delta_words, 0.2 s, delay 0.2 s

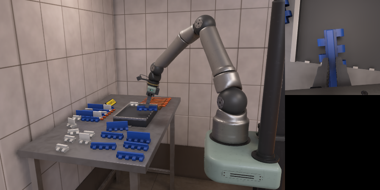R 19 405 1370, -26 97 2, 8 0 100, 11. Base. Camera 507, -1 24 97, 100 2 0

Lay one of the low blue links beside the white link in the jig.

R right 10 down 2 away 96 cw 6 close 11 B500500500
